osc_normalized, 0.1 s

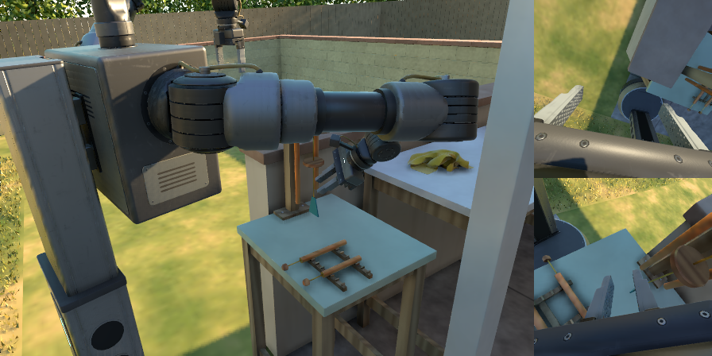R 492 -100 192, -28 69 -67, 54 69 48, 29. L 530 346 470, 0 0 -100, 0 -100 0, 110. Base. Camera -205 -739 631, 57 72 -40, 77 -64 -5

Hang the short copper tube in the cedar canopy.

[-0.040, -0.016, -0.052, -0.067, -0.085, 0.035, 0.48, 0.000, 0.000, 0.000, 0.000, 0.000, 0.000, -1.00, 0.000, 0.000, 0.000]
